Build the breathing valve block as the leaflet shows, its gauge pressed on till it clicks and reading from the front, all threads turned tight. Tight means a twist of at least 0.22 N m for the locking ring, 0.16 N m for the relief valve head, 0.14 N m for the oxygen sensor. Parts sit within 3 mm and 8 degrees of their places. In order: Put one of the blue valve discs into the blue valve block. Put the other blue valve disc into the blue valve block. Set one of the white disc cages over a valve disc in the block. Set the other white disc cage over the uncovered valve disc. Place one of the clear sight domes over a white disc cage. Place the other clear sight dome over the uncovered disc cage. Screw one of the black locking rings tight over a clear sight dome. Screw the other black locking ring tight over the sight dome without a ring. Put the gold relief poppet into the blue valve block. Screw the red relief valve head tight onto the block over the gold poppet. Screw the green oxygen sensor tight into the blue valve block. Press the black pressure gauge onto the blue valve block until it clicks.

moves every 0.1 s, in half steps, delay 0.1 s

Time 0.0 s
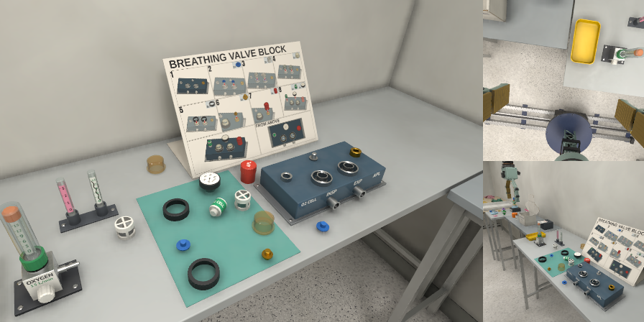C535 R392543284500600500586500550176e464403208

hold
B500497500
B500489500
B500478500
B500467500
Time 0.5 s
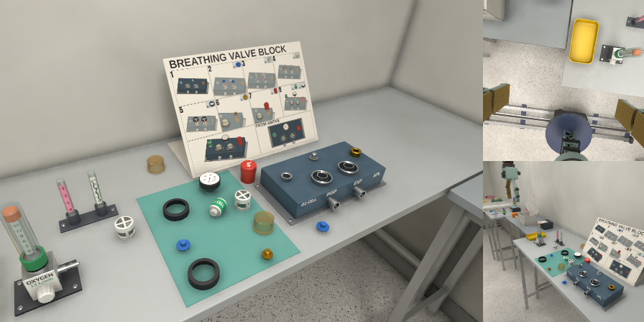C535 R396544286500600500586499550176e468404210

B500458500
B500450500
B500445499
B500441499
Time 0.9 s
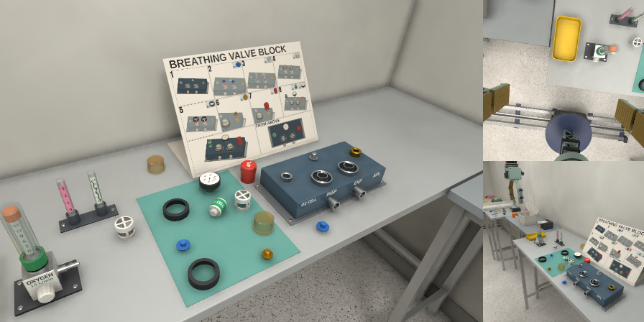C535 R414544297500600500587500550176e486404220

B500438500
B500438500
B500440500
B500445500
